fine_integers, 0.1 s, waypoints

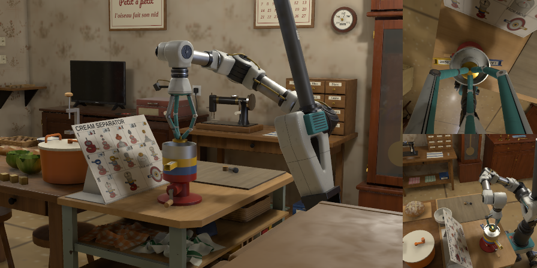R 485 164 233, 0 0 -100, -17 -99 0, 8, tips 0 -10 199, 9 4 199, -10 7 199. Base. Camera -628 1770 526, 53 -83 -14, -84 -54 1
48466,16392,23320,31279,-2712,13,822,0,-1003,19862,880,417,19891,-965,671,19911,0,0,0

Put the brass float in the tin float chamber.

48525,16377,21884,31284,-2710,55,0,-100,76,19488,-892,-354,19142,851,-319,19051,3,15,-2
